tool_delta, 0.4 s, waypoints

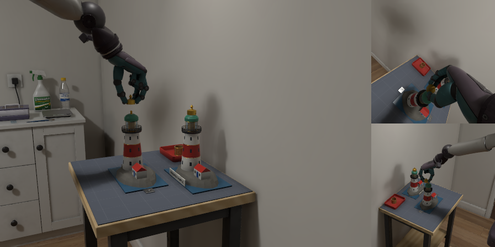R -155 132 912, -1 100 -2, 78 2 62, 17, tips 16 32 123, 24 64 125, 6 65 125, -10 43 56, -22 42 51. Base. Camera 346, 0 22 98, 100 -1 0

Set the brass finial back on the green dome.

R489497500498501400485t501510497i499495498m500495498r500500500l501500500 B500500500
